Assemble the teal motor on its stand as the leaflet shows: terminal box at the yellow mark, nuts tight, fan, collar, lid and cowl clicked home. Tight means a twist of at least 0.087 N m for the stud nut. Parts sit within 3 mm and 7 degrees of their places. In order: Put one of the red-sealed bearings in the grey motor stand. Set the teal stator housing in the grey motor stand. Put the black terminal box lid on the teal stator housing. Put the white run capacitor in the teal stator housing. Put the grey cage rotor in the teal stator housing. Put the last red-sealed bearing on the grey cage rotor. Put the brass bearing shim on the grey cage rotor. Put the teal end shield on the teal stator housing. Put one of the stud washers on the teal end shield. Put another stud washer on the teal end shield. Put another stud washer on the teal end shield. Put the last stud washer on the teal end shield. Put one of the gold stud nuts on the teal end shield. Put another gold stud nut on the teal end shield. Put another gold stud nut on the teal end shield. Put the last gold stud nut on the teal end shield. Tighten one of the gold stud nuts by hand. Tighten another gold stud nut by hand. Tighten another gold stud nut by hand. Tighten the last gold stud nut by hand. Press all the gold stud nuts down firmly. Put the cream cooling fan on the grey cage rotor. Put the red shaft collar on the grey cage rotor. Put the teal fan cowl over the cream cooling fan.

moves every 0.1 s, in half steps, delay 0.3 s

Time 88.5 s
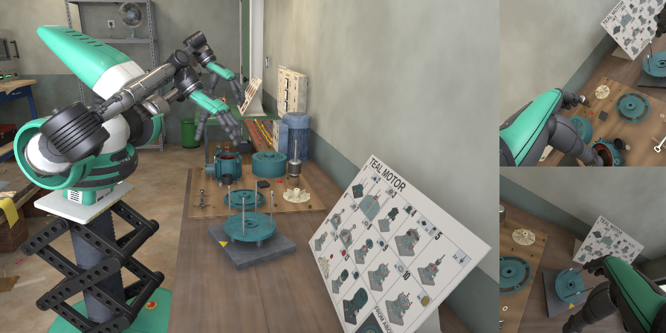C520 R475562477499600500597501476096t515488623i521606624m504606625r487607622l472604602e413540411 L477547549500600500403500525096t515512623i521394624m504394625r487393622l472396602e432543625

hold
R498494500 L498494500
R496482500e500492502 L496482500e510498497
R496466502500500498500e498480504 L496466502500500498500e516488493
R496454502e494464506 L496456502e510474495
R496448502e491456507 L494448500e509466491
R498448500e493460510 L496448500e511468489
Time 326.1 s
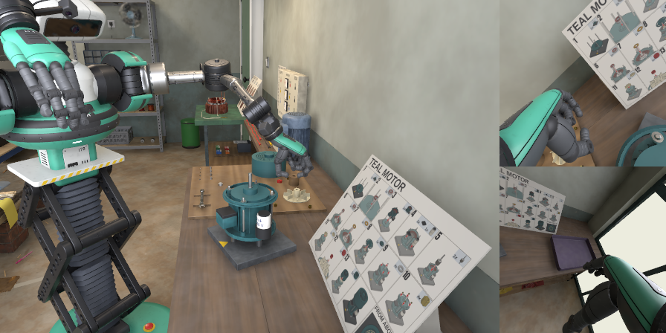C520 R419527390499600500580501440096t515488623i521606624m504606625r487607622l472604602e327517381 L532591478500600501400500504011t517472606i517434608m506457574r490460566l478461559e471526553

L553554576498530500500e492516528
L546570563500524500500e495524512
L533582546500516500500e503526492
L518582527498510500500
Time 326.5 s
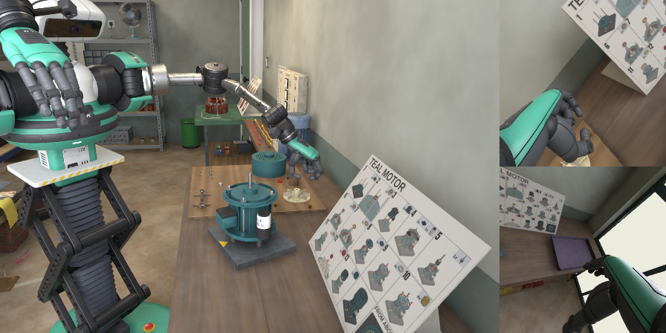C520 R419527390499600501580501440096t515488623i521606624m504606625r487607622l472604602e327517381 L544601496500600500404500528011t517472606i517434608m506457574r490460566l478461559e468530566

L507566513498506500500
L502542504
L500516500
L500504500
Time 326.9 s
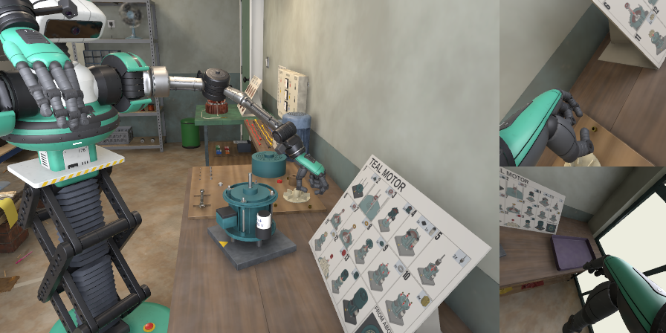C520 R420527390499600500580501440096t515488623i521606624m504606625r487607622l472604602e328517381 L550618505500600500408500539011t517472606i517434608m506457574r490460566l478461559e468536565

hold
hold
L502504500500494500500
L504512502500488498500
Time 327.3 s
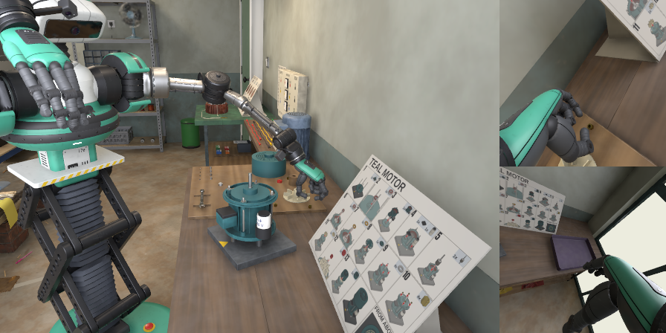C520 R419527390499600500580501440096t515488623i521606624m504606625r487607622l472604602e328517381 L550622505500600500408500540011t517472606i517434608m506457574r490460566l478461559e468538564

L504528502502488498500
L502538500502492500500
L500536500500496500500
L500524500
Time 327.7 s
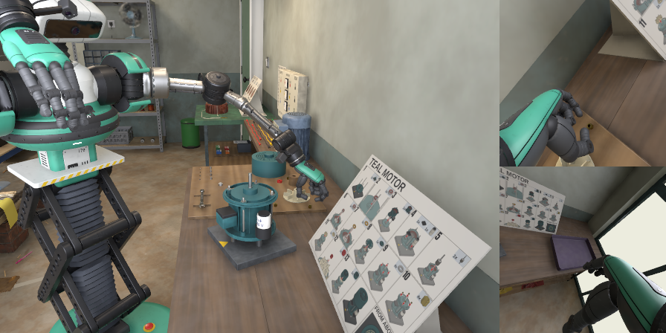C520 R419527390499600500580501440096t515488623i521606624m504606625r487607622l472604602e328517381 L551624506501600500406501534011t517472606i517434608m506457574r490460566l478461559e469539563

L500512502
hold
Li500501500
Lt501498499i501504499m500500497r500500497l501500498
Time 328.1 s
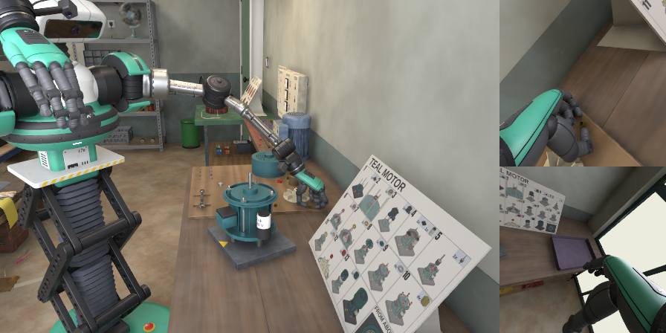C520 R419527390499600501580501440096t515488623i521606624m504606625r487607622l472604602e328518381 L551630505501600500405500532011t517472606i518435607m506457574r490460566l478461559e469542560

Lt501497499i501505499
Lt501495498i501506498m500500497r500500497l501500497
L498498502t500495499i500505499m500500497r500500497l501500497
Lt500496499i500504499m500500497
Lt500497500i500503500m500500497r500500497l500500498
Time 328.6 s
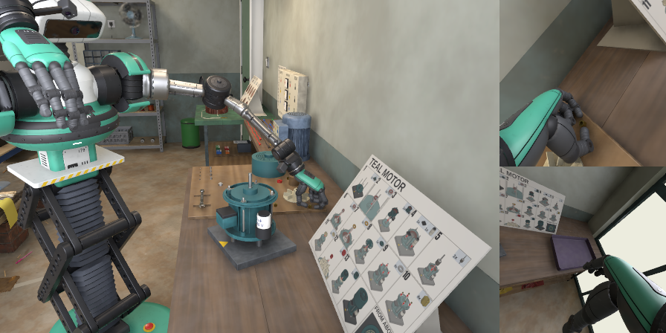C520 R419527390499600501580501440096t515488623i521606624m504606625r487607622l472604602e328518381 L551630506501600500405501532008t518470605i518437606m506457572r490460564l479461558e469542560

Lt500497500i500503500m500500497r500500497l500500498
Lt500497499i500503499m500500497l500500498
Lt500496499i500504499m500500497r500499497l500499498
Li501505499l500499498
